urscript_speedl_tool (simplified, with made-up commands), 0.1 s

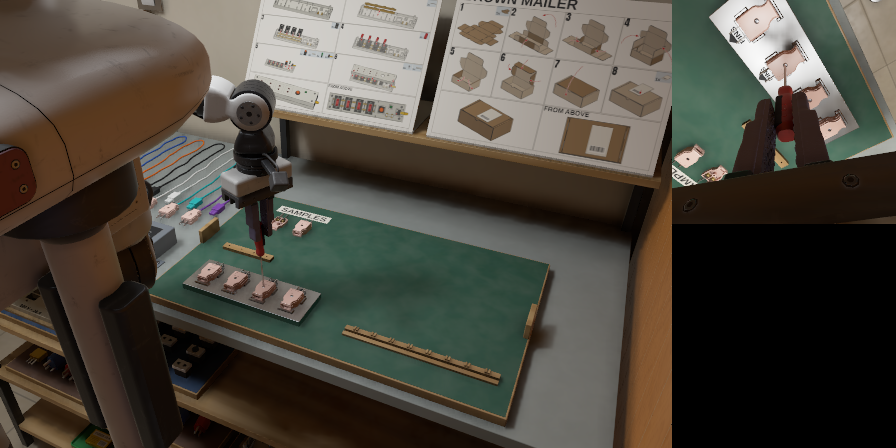R -131 540 831, -1 100 -2, -72 -2 -69, 15. Base. Camera 1505, 0 54 84, 100 0 0

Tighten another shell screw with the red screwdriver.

speedl(in_tool([0.001, 0.024, 0.006, 0.00, 0.00, 0.52]), a=5)
rq_move(243)
set_base([0.000, 0.000, 0.00])
